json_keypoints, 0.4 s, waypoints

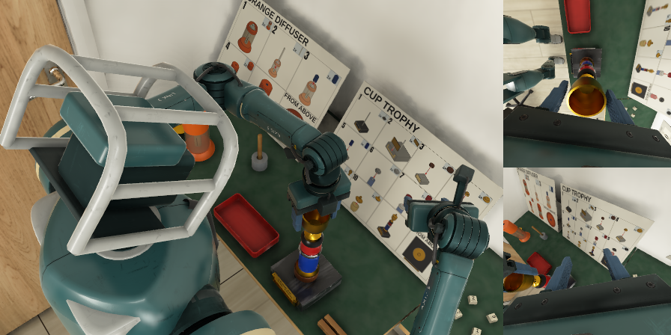R 559 -107 1115, 42 60 -68, 82 -58 0, 59. L 397 17 1035, 0 0 -100, 98 -17 0, 68. Base. Camera -41 -436 2021, 32 51 -80, 84 -54 0
{"right": {"points": [508.1, -179.0, 1196.5, 526.7, -84.5, 1114.9, 590.7, -129.9, 1114.6]}, "left": {"points": [396.6, 17.1, 1154.9, 440.2, 9.0, 1035.0, 353.5, 24.4, 1034.8]}, "base": [0.0, 0.0, 0.000]}

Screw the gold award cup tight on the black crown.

{"left": {"points": [397.4, 16.4, 1154.9, 430.7, 10.3, 1034.9, 363.9, 22.1, 1034.9]}}
